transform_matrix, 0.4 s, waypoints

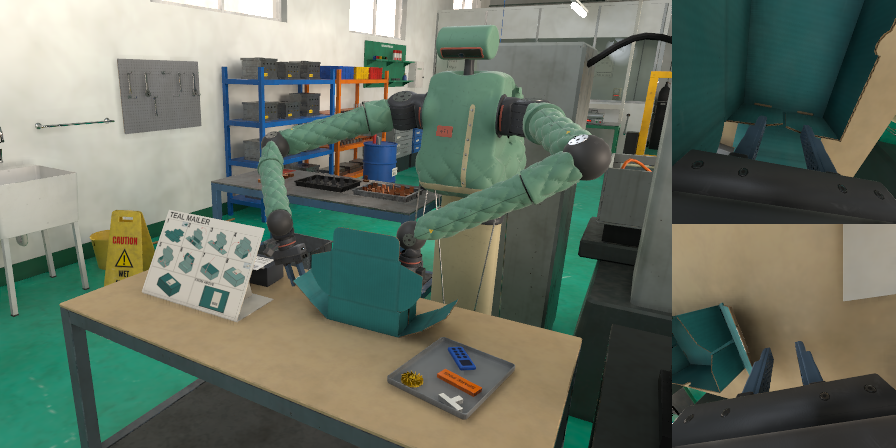R 717 -326 67, -1 35 -94, 6 -93 -35, 32. L 696 59 85, 0 0 -100, -100 -2 0, 48. Base. Camera 2020 574 745, -83 -48 -29, -51 86 2
right matrix: 0.998 0.057 -0.013 0.717 0.058 -0.934 0.351 -0.326 0.008 -0.352 -0.936 0.067; gripper: 0.032
left matrix: 0.020 -1.000 -0.001 0.696 -1.000 -0.020 -0.002 0.059 0.002 0.001 -1.000 0.085; gripper: 0.048
base: 0.000 0.000 0.000

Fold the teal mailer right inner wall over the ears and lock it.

right matrix: 0.998 0.055 -0.018 0.714 0.057 -0.892 0.448 -0.287 0.009 -0.448 -0.894 0.105; gripper: 0.070
left matrix: 0.019 -1.000 0.002 0.697 -1.000 -0.019 -0.005 0.059 0.005 -0.002 -1.000 0.077
base: 0.000 0.000 0.001
